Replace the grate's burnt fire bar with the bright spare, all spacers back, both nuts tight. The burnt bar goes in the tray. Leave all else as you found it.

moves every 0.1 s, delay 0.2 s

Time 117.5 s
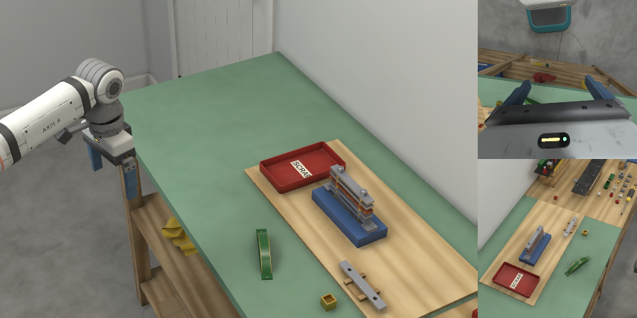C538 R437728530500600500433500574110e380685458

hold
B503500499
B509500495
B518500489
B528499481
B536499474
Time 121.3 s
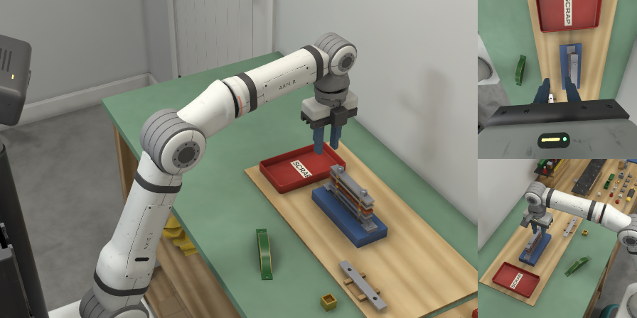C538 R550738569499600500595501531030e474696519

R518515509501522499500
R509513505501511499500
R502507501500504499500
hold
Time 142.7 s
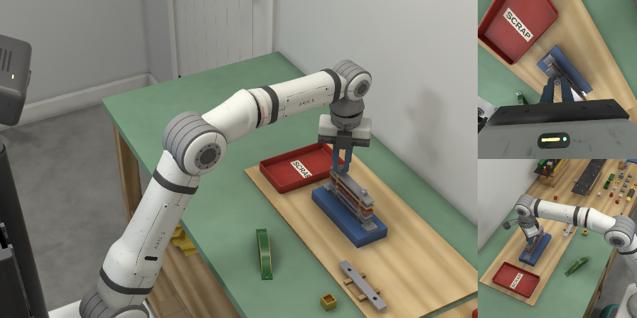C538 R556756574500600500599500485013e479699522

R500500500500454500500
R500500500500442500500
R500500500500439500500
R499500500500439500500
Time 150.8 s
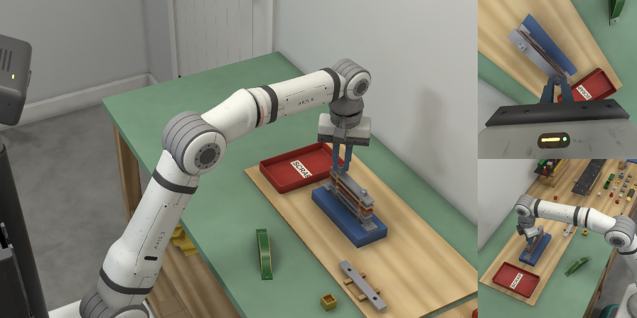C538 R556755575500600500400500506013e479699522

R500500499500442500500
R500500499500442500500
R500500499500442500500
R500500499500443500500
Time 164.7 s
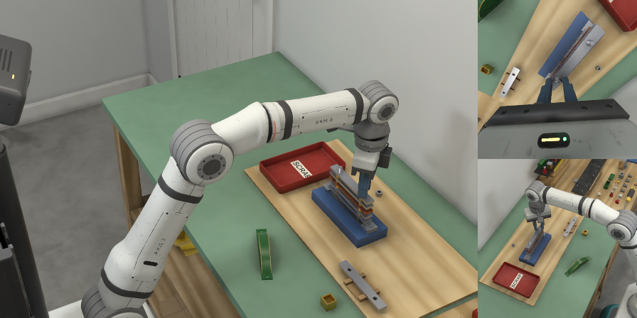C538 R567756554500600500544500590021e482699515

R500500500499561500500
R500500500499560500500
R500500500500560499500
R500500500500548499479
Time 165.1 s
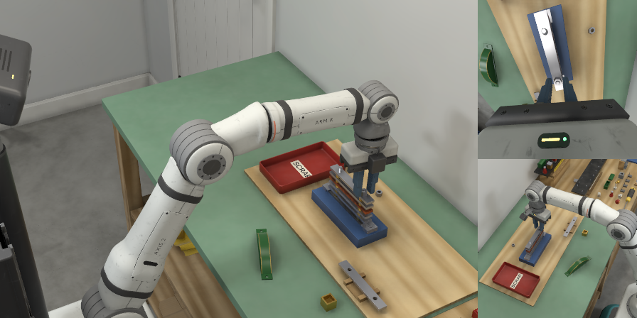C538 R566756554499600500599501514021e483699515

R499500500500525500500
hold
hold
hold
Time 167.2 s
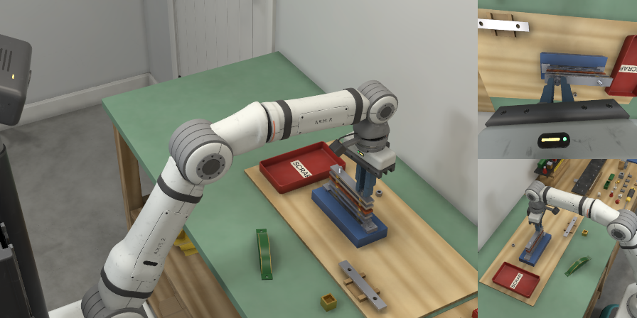C538 R567756555500600500424500565013e482699515

R499499499500439500500
R499499498500439500500
R500499498500440500500
R500499499500440500500
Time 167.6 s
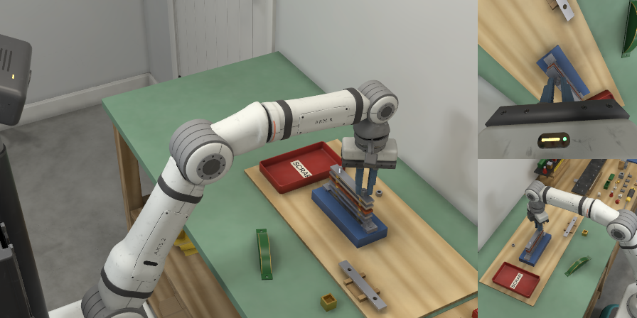C538 R567756555500600500401500484013e482699515

R500499499500439500500
R500499499500439500500
R500499499500440500500
R500499499500440500500
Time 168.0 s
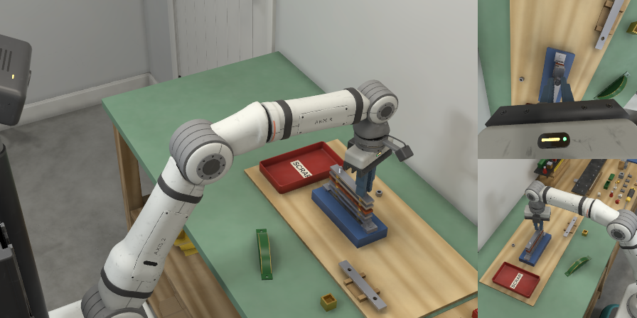C538 R566756555500600500440500420013e482699515

R500499499500452500500
R500499499500475500500
hold
hold
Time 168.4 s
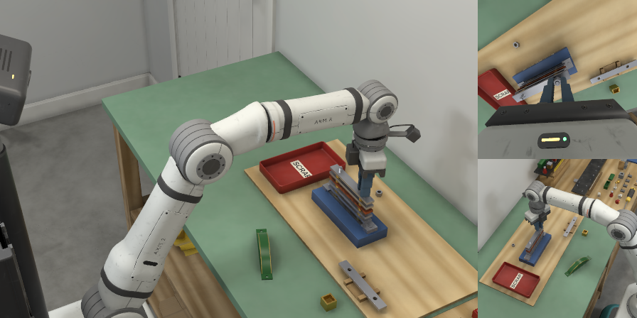C538 R566756555500600500516500401013e482699515

R500500499500500500510
R500500499500500500508
hold
hold
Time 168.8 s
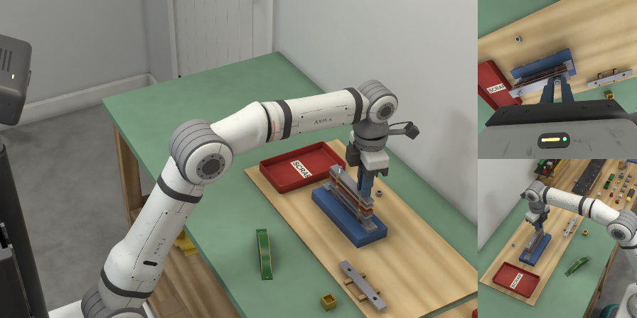C538 R566756555500600500523500403013e482698515

R500499500500505500500
R500499500500525500500
R500500500500546500500
R500500500500558500500
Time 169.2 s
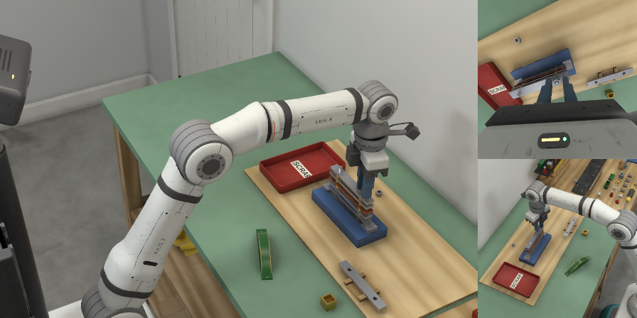C538 R567756554500600500517500401021e482698515

R500500500500560500500
R500500500500561500500
R500500500500561500500
R500500500500560500500
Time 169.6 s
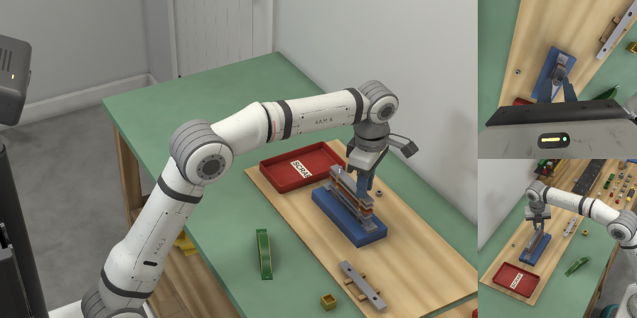C538 R567756554500600500431500428021e482699515

R499499500500560500500
R499499500499561500500
R500500500499561500500
R500501500500560500500
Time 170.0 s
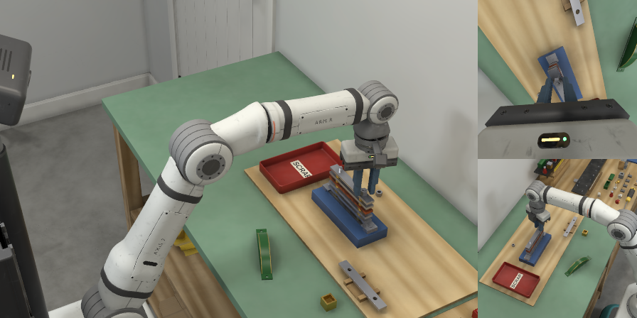C538 R566756554500600500400500495021e482698515

R500500500500560500500
R500499500500561500500
R500500500500561500500
R500500500500560500500
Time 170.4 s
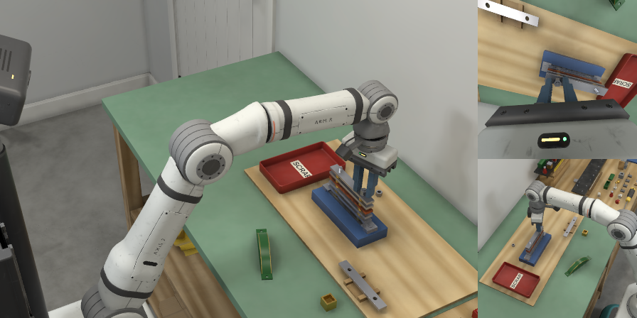C538 R566756554500600500432500573021e482699515

R500499500500560500500
R500500500500561500500
R500500500500561500500
R500499500500560500500
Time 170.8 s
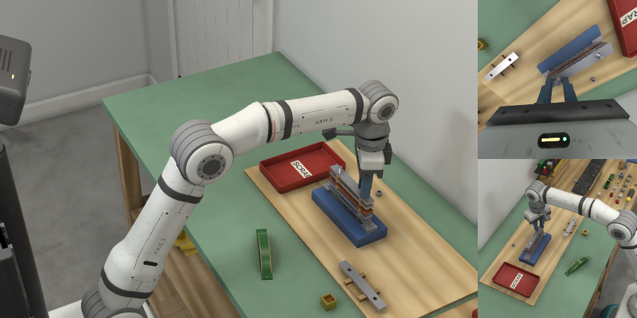C538 R567756554500600500513500599021e482699515

R500500500500560500500
R500500500499561500500
R499499500499561500500
R500500500500560499500
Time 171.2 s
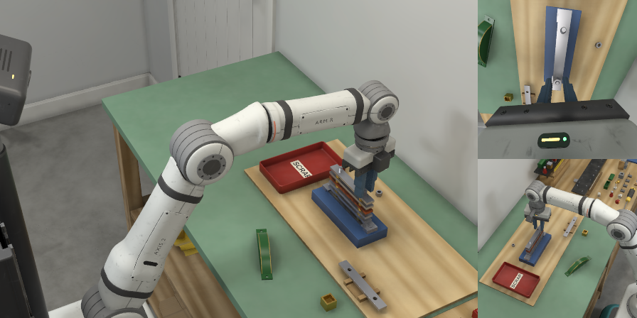C538 R567756554500600500584500554021e482699515

R500500500500556499479
R500499500500537500500
R500500500
hold
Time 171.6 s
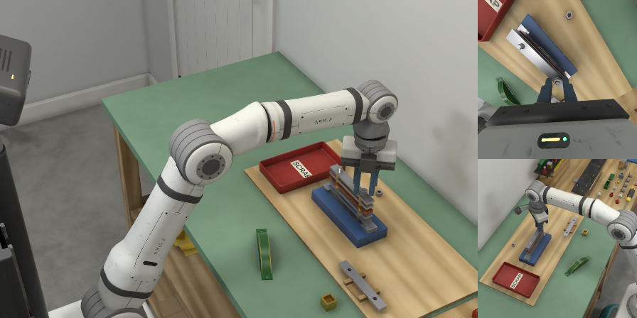C538 R567756554500600500596500472021e482699515

hold
hold
R500500499500496500500
R500500499500476500500
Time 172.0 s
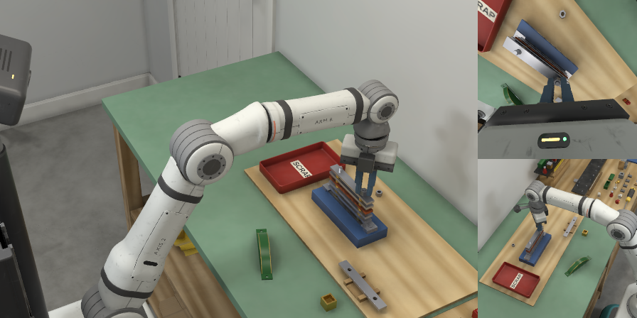C538 R567756555500600500596500471013e482699515

R500500499500454500500
R500500499500442500500
R500500499500439500500
R499500499500439500500
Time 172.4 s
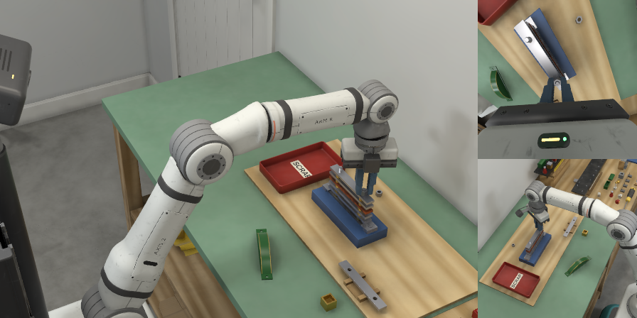C538 R567756554500600500597500524013e482699515

R499500499500439500500
R499500499500439501500
R499500499500438501500
R499500499500438501500
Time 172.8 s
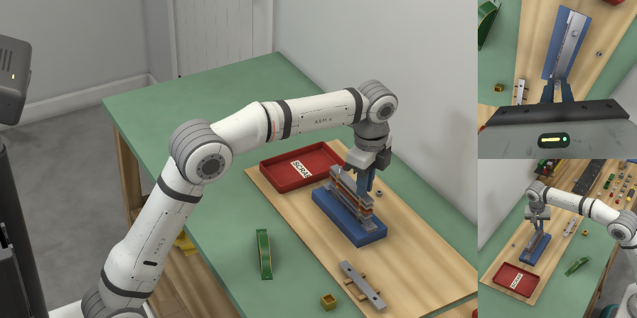C538 R567756555500600500554500584013e482698515

R499500499500439500500
R499500499500439500500
R499500499500439500500
R499500499499439500500
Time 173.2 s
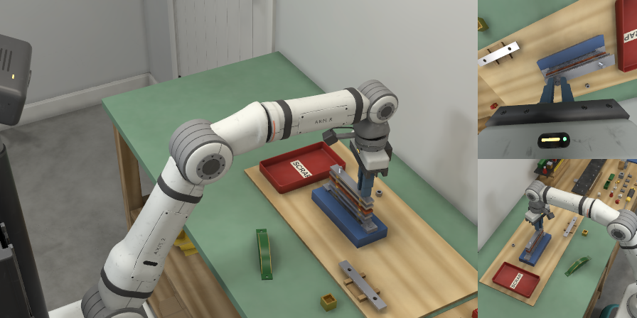C538 R567756555500600500470500595013e482698515

R499500499499439500500
R499500499500439501500
R499500499500439501500
R500500499500438500500
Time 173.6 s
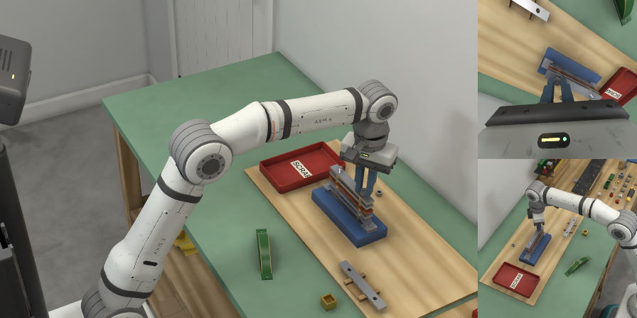C538 R567756555500600500408500538013e482698515

R500500499500438500500
R500500499500439500500
R500500499500439500500
R500500499500439500500
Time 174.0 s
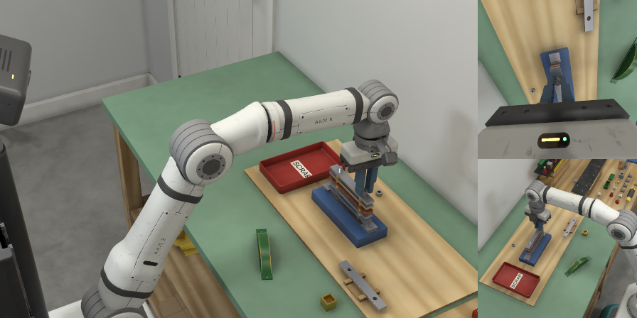C538 R567756555500600500412500453013e482699515

R500500499500439500500
R500500499500439500500
R500500499500443500500
R500500499500463500500
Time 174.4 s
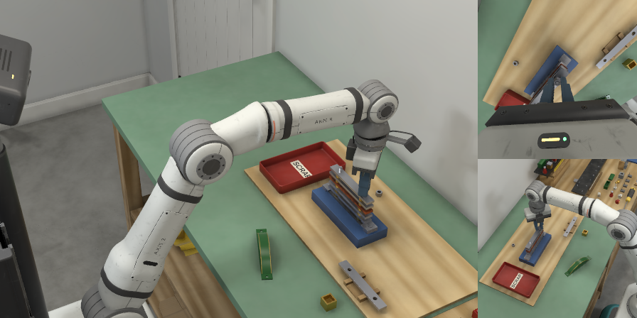C538 R567756555500600500479500402013e482699515

hold
hold
hold
R500500499500500500510
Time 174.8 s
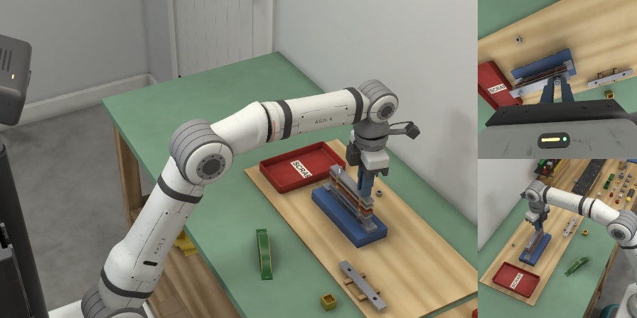C538 R567755555500600500522500402013e482699515

R500500499500500500508
hold
hold
R500499500500513500500
R500499500500536500500
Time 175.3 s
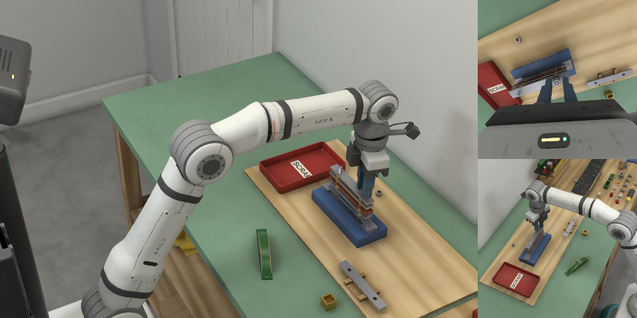C538 R567756554500600500522500402021e482699515

R500500500500553500500
R500500500500560500500
R499500500500561500500
R499499500499560500500
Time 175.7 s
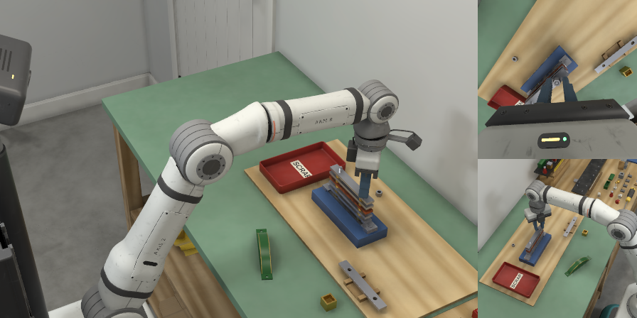C538 R567756554500600500468500405021e482699515

R500500500499560500500
R500500500500561500500
R500500500500561500500
R500499500500560500500
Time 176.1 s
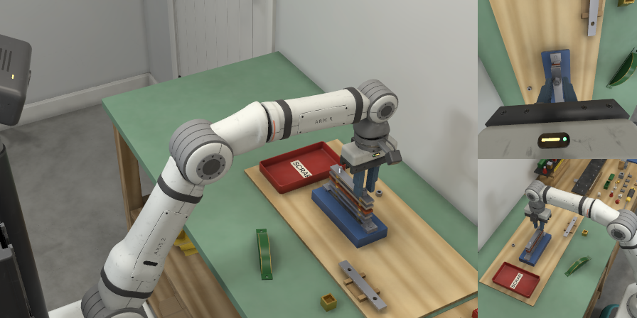C538 R567756554500600500403500474021e482699515

R500500501500560500500
R500500500500561500500
R500499500500561500500
R500500500500560500500
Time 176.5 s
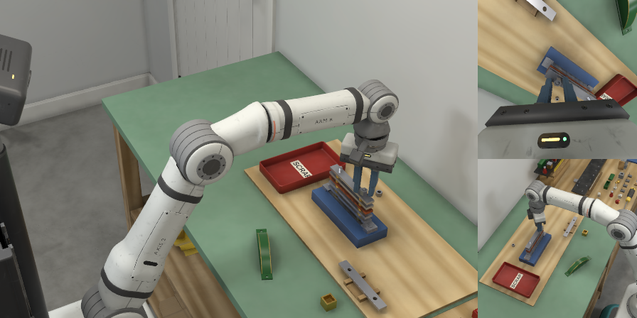C538 R566755554500600500412500548021e482699515

R500500500500560500500
R499500500500561500500
R500500500500561500500
R500499500500560500500
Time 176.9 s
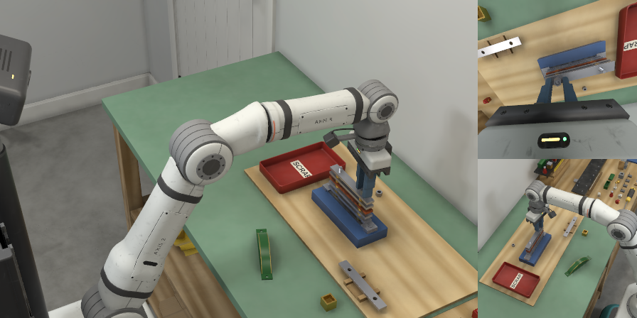C538 R567755554500600500480500598021e482699515

R500499500500560500500
R500500499500561500500
R500500499500561500500
R500500500500561500500
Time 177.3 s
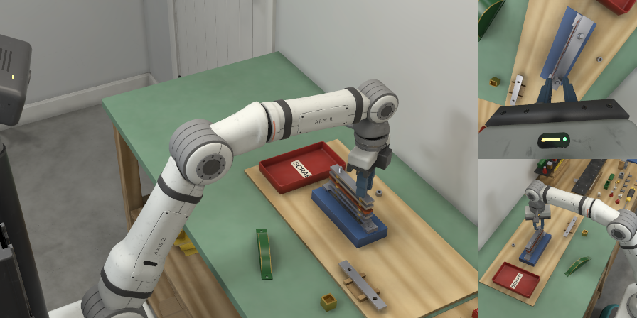C538 R567755554500600500562500578021e482699515

R500500500500560500500
R500500500500560500500
R500500500500548500479
R499499500500525500500
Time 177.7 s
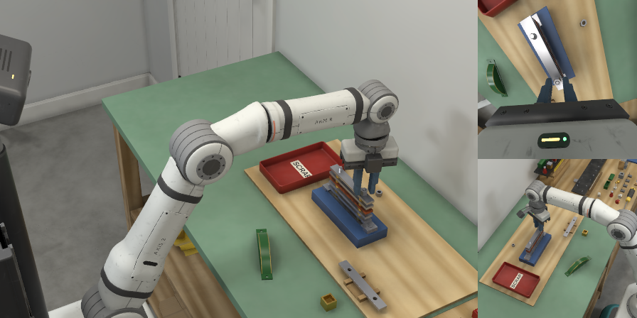C538 R567756554500600500600500492021e482699515

hold
R500499500
hold
hold
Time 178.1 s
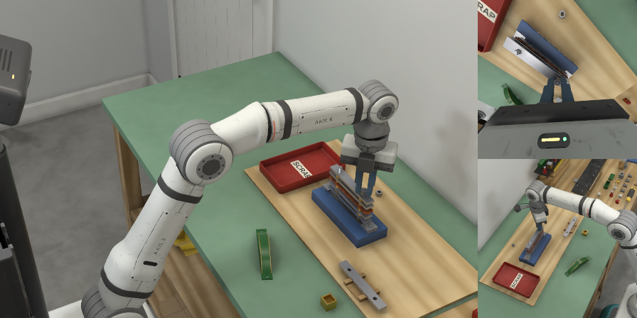C538 R567756554500600500595500470013e482699515

R500499500500487500500
R500499500500464500500
R500499500500446500500
R500499500500440500500
R499499500500439500500
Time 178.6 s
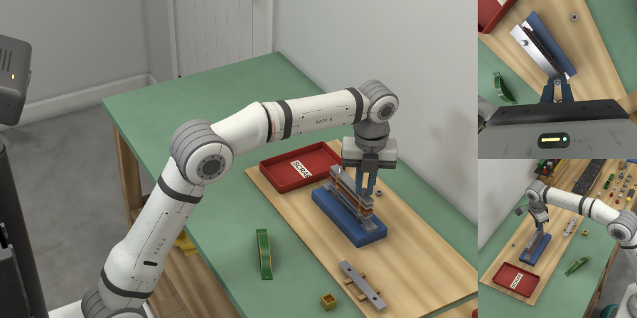C538 R567756554500600500600500503013e482699515

R499499500500440500500
R499499500500440500500
R499499500500439500500
R499499500500439500500
